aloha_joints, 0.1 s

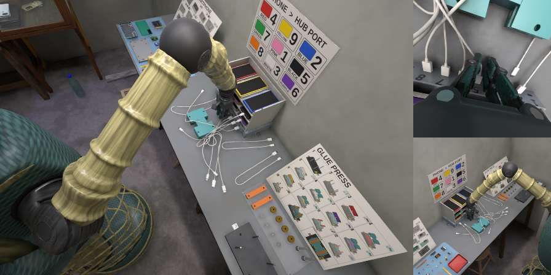R joints 128 4 1 93 -9 -32 32, 821 -256 33, 6 -4 -100, 45 89 0, 15. Torso joints 653. Base. Camera 191 -501 943, 44 21 -87, 59 -80 10
[2.243, 0.063, 0.015, 1.628, -0.160, -0.555, 0.563, 0.13, 0.653, 0.000, 0.000, 0.000]

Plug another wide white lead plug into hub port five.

[2.245, 0.061, 0.014, 1.631, -0.160, -0.554, 0.566, 0.00, 0.653, 0.000, 0.000, 0.000]
